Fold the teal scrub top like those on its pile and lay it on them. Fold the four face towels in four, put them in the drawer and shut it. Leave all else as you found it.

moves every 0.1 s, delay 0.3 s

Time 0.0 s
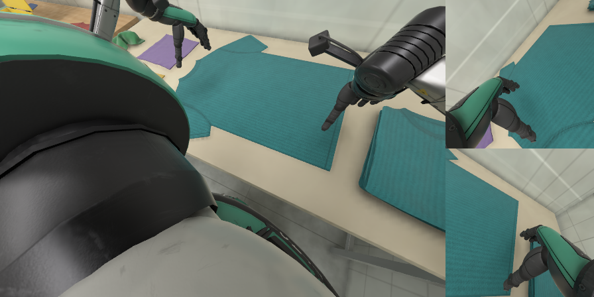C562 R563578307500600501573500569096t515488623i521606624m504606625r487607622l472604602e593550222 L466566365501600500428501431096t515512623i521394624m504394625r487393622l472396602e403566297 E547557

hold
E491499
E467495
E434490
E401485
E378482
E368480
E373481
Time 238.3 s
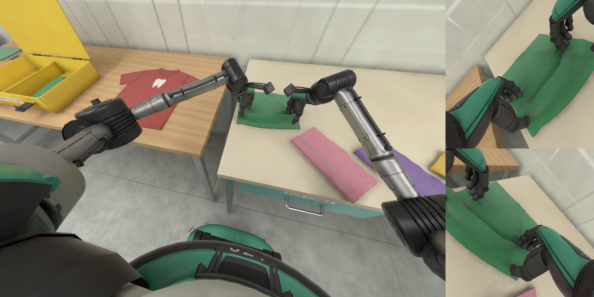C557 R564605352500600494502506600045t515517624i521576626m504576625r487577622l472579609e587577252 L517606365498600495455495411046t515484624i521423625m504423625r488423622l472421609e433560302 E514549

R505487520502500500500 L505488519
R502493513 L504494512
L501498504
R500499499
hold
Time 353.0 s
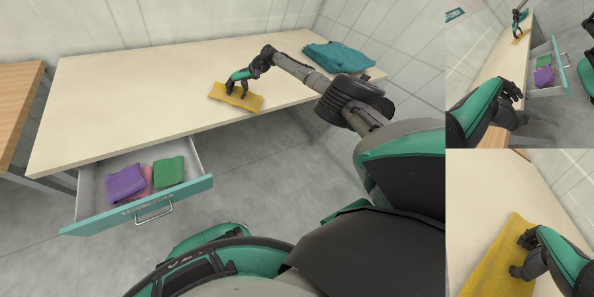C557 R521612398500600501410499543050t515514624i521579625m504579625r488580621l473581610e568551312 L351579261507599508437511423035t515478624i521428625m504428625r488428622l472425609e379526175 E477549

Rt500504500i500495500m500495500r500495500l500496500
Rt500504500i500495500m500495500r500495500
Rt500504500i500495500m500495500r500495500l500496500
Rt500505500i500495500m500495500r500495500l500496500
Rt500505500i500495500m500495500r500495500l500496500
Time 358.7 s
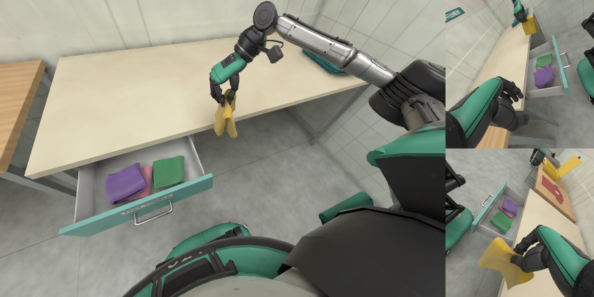C557 R502581339507600503405508471004t519533626i522553626m507550625r487547621l473549609e590541304 L351579261507599508437510423035t515478624i521428625m504428625r488428622l472425609e378526175 E477549

R494508486500496499500
R498504493
hold
hold
hold
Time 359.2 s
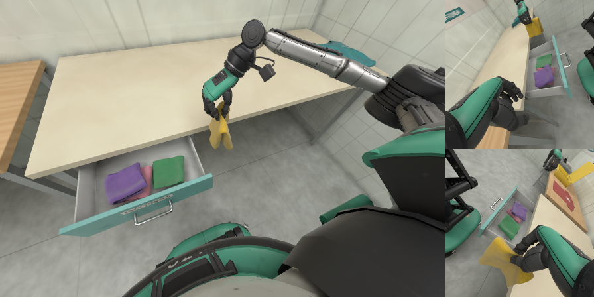C557 R500585332510599504407510465004t520533626i522553626m507550625r487547621l473549609e589542304 L351579261507599508437510423035t515478624i521428625m504428625r488428622l472425609e378526175 E477549

hold
hold
R500499500
hold
hold
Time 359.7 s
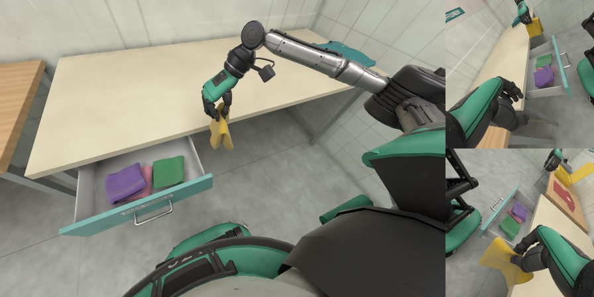C557 R500585332509599503407510465004t520533626i522553626m507550625r487547621l473549609e589542304 L351579261507599508437510423035t515478624i521428625m504428625r488428622l472425609e378526175 E477549

hold
hold
hold
hold
hold
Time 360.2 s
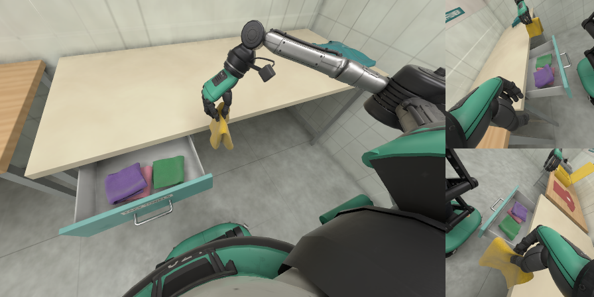C557 R500585332509599503407510465004t520533626i522553626m507550625r487547621l473549609e589542304 L351579261507599508437510423035t515478624i521428625m504428625r488428622l472425609e378526175 E477549

hold
hold
hold
hold
hold
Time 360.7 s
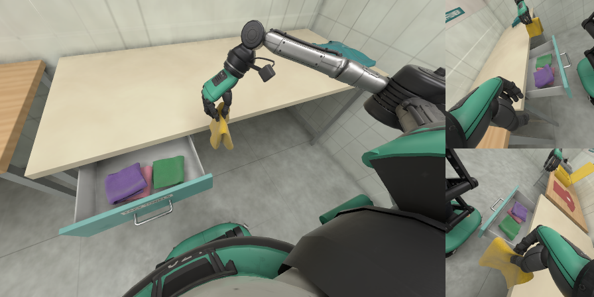C557 R500585332509600503407510465004t520533626i522553626m507550625r487547621l473549609e589542304 L351579261507599508437510423035t515478624i521428625m504428625r488428622l472425609e378526175 E477549

hold
hold
hold
hold
hold
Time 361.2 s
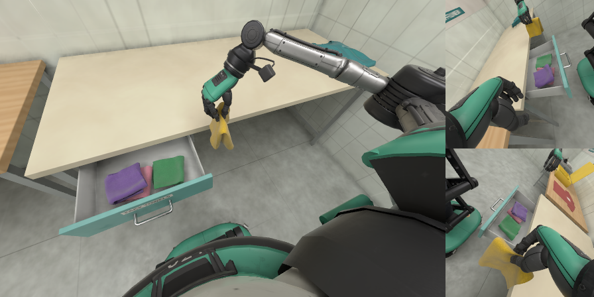C557 R500585332509600503407510465004t520533626i522553626m507550625r487547621l473549609e589542304 L351579261507599508437510423035t515478624i521428625m504428625r488428622l472425609e378526175 E477549

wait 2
R495507497501500499500
R489514495502500497500e492501505
R486516493501500497500
R485515493501500497500
R484516492502500497500
R483517491502500497500
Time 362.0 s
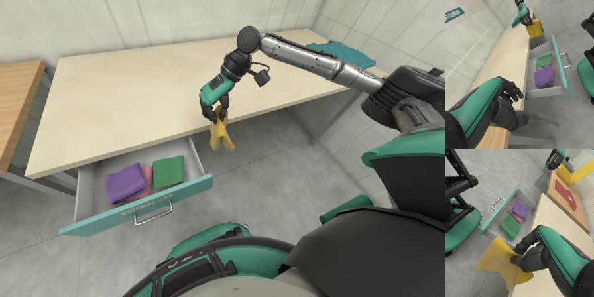C557 R496590330512599505407513465004t520533626i522553626m507550625r487547621l473549609e586543305 L351579261507599508437510423035t515478624i521428625m504428625r488428622l472425609e378526175 E477549

R482516491501500496500
R480515491501500496500
R477514490502500497500
R476514489502500497500
R475514489502500497500
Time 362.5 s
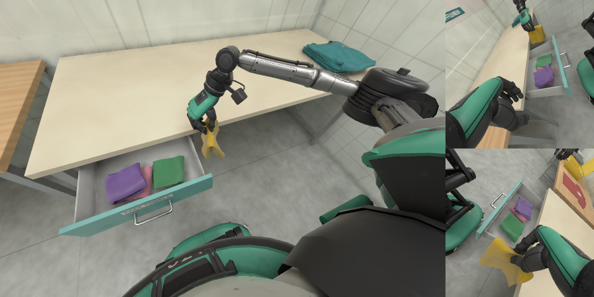C557 R486599326519598507408520465004t520533626i522553626m507550625r487547621l473549609e577547309 L351579261507599508437510423035t515478624i521428625m504428625r488428622l472425609e378526175 E477549

R474513488502500497500e473503507
R474512488501500497500e472502506
R474510489501499497500
R475509489502499498500
R475509489502500498500
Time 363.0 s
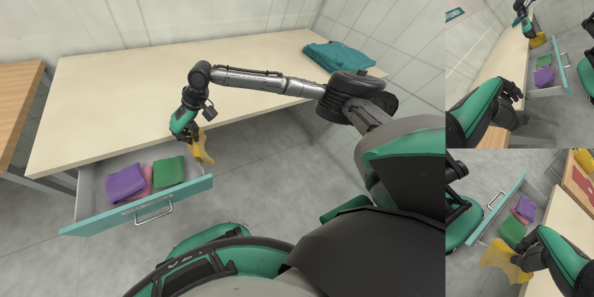C557 R474606321525596509410526466004t519533626i522553626m507550625r487547621l473549609e563550313 L351579261507599508437510423035t515478624i521428625m504428625r488428622l472425609e378526175 E477549

R475508489
R476508489501500499500
R478509490
R480510491500500500500
R481510491
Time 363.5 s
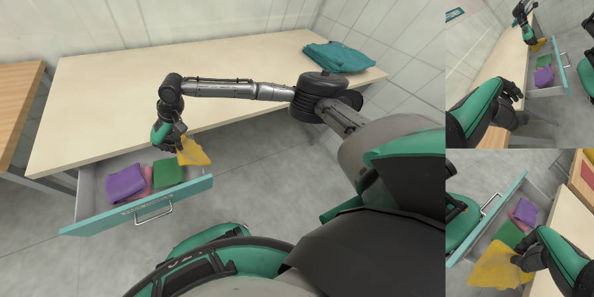C557 R460611315529595511411531466004t519533626i522553626m507550625r487547621l473549609e548553314 L351579261507599508437510423035t515478624i521428625m504428625r488428622l472425609e378526175 E477549

R482510491500500501500
R483511493500500502500e486503497
R484512494499500503500
R485512494499500503500
R487513493499500504500
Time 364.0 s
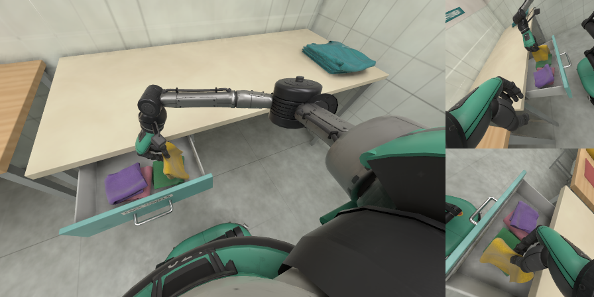C557 R450617311529595511411531466004t519533626i522553626m507550625r487547621l473549609e538555312 L351579261507599508437510423035t515478624i521428625m504428625r488428622l472425609e379526175 E477549

R489513494499500504500
R489513495498500505500
R490512496498500505500
R491511496499500505500
R492511496498500505500
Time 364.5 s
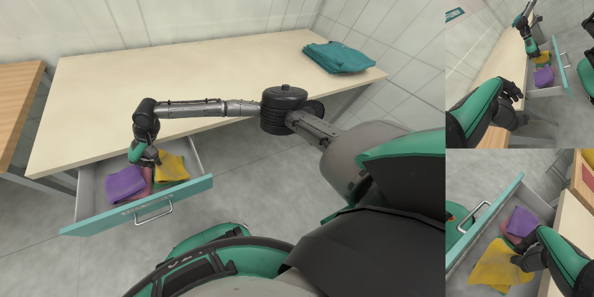C557 R442624307523597509409524466004t519533626i522553626m507550625r487547621l473549609e534560309 L351579261507599508437510423035t515478624i521428625m504428625r488428622l472425609e379526175 E477549

R493510497498500506500
R494510497498500506500
R495509497498500505500
R497505498499500503500
hold
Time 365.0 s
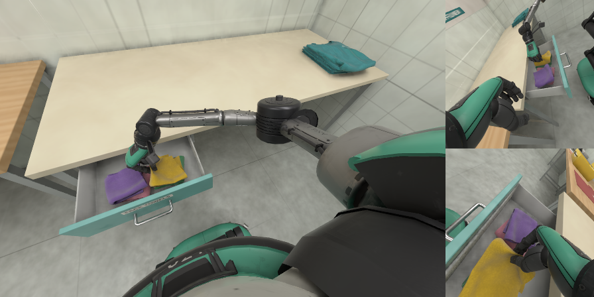C557 R437631305513599505407514465003t520533626i522553626m507550625r487547621l473549609e534565307 L351579261507599508437510423035t515478624i521428625m504428625r488428622l472425609e379526175 E477549

hold
R500500500
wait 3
Rt500536483i497479491m498491495r500502500l499502501
Rt498519492i498493496m497501498r500508501l498509502
Rt496499498i499510500m497515501r499518501l498517501
Rt496491499i499515500m498514500r500522501l500516500
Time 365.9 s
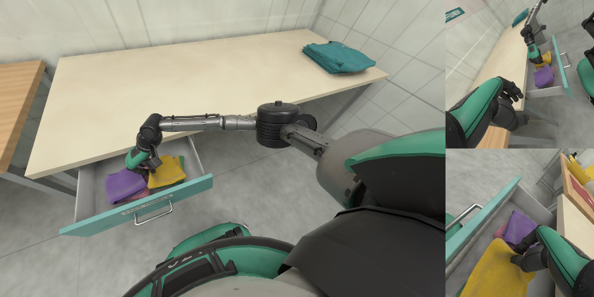C557 R436633305510599504407510465004t520533626i522553627m507550625r487547621l473549609e534566306 L351579261507599508437510423035t515478624i521428625m504428625r488428622l472425609e379526175 E477549

Rt496489499i500517499m499515499r500514500
Rt498490500i500509498m500509499r501506499l501507499
Rt499497500i500502499m500504500
Ri500498500m500500501
hold
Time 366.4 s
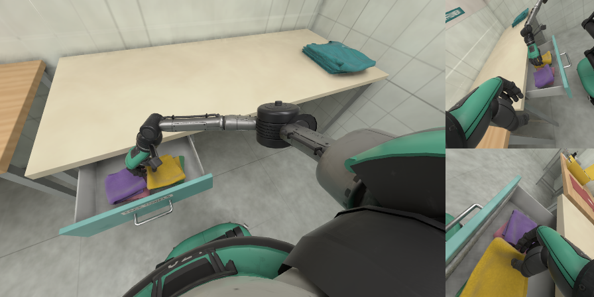C557 R435633305510599504407510465032t515524624i521571625m504570625r487570622l472569610e534566306 L351579261507599508437510423035t515478624i521428625m504428625r488428622l472425609e379526175 E477549

hold
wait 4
R500498500
R499495499500500501500
R498492499
R499489499499500501500
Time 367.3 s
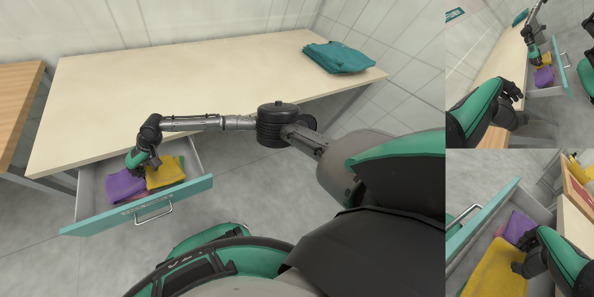C557 R435633305510599504407510465031t514524624i521569625m504570626r488570622l472572609e534566306 L351579261507599508437510423035t515478624i521428625m504428625r488428622l472425609e378526175 E477549

R500485500499500502500
R501480501499501502500
R503476501499502502500e508490507
R505473502499504503500e512488508
R506472503499505503500
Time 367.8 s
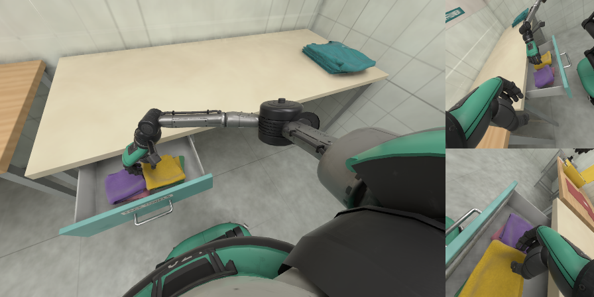C557 R435625305507600503406507465031t514524624i521569625m504570626r488570622l472572609e536565307 L351579261507599508437510423035t515478624i521428625m504428625r488428622l472425609e379526175 E477549

R508474504499505503500
R510478505499505503500
R511481506499506503500
R511483507499506503500
R511486507499505502500
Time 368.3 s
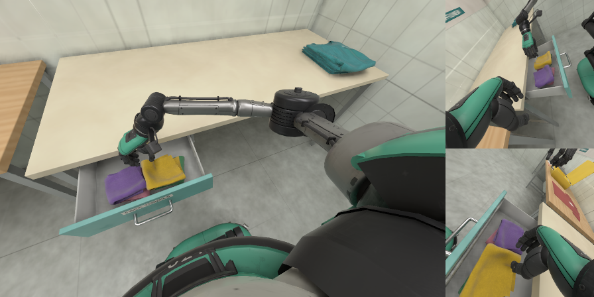C557 R439612306501600501404501474031t514524624i521569625m504570626r488570622l472572609e544560311 L351580261507599508437510423035t515478624i521428625m504428625r488428622l472425609e378526175 E477549

R508490505499504502500
hold
hold
R500500500
hold
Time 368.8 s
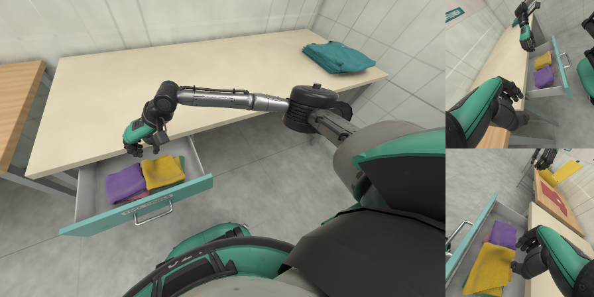C557 R443605309497600500402497482031t514524624i521569625m504570626r488570622l472572609e551558312 L351579261507599508437510423035t515478624i521428625m504428625r488428622l472425609e378526175 E477549

R498503500500498497500
R493509499502494493500
R489513498503492490500
R488515498503491489500
R490517498504492489500
R491518498504493490500
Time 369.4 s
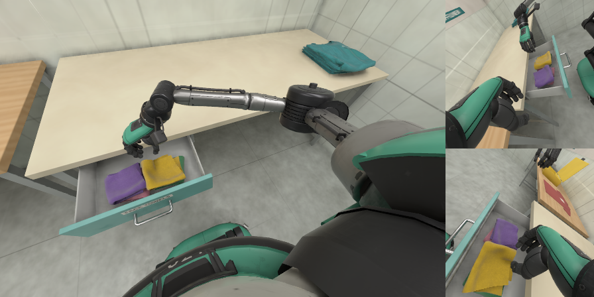C557 R441609309506600502403506475031t514524624i521569625m504570626r488570622l472572609e543558312 L351579261507599508437510423035t515478624i521428625m504428625r488428622l472425609e378526175 E477549

R492518498503494492500
R494519499502495495500
R497521500502497497500
R499523500
R501523500e498506497
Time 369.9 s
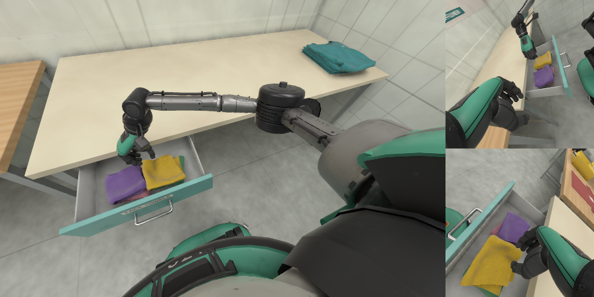C557 R437618308521597508410523464031t514524624i521569625m504570626r488570622l472572609e529558309 L351579261507599508437510423035t515478624i521428625m504428625r488428622l472425609e378526175 E477549

R502522501
R503518502
R504515501
R507513502
R509510503
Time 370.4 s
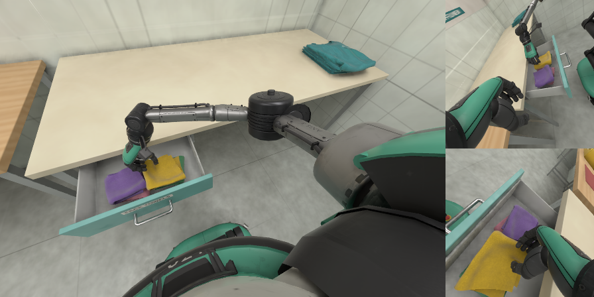C557 R437630309523597510411525463031t514524624i521569625m504570626r488570622l472572609e527562307 L351579261507599508437510423035t515478624i521428625m504428625r488428622l472425609e378526175 E477549

R510507503
R511506503
R511504502
R512502501
R511501501
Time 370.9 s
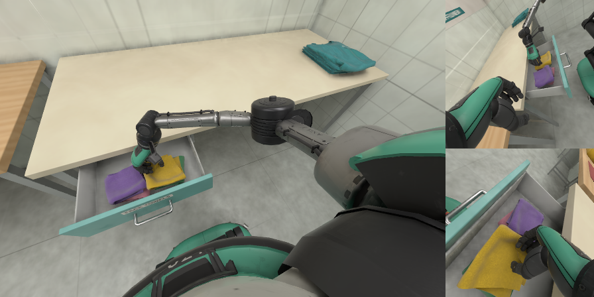C557 R441636310523597510411525463031t514524624i521569625m504570626r488570622l472572609e531564307 L351579261507599508437510423035t515478624i521428625m504428625r488428622l472425609e378526175 E477549

R511501501
R510500501
R510499501
R508499500
R504500500
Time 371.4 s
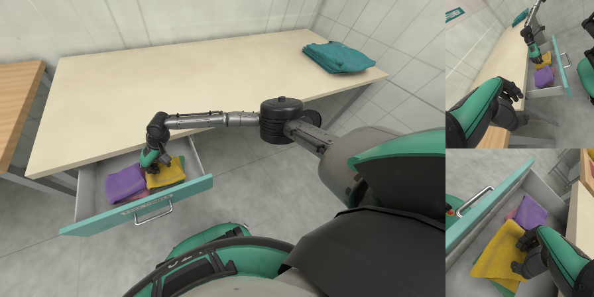C557 R447637311523597510411525463031t514524624i521569625m504570626r488570622l472572609e537564308 L351579261507599508437510423035t515478624i521428625m504428625r488428622l472425609e378526175 E477549

hold
hold
R502495502
R506491506
R509491510
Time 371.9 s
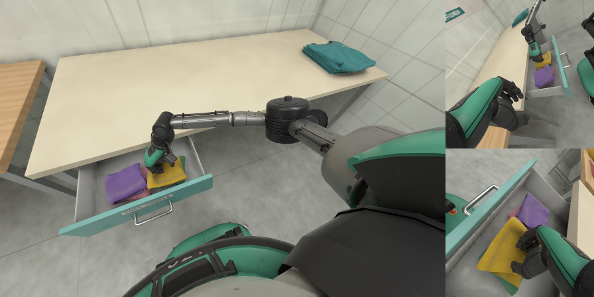C557 R449637311523597510411525463031t514524624i521569625m504570626r488570622l472572609e539564308 L351579261507599508437510423035t515478624i521428625m504428625r488428622l472425609e378526175 E477549

R511495511
R510501510
R509507508
R506509504
R504508502
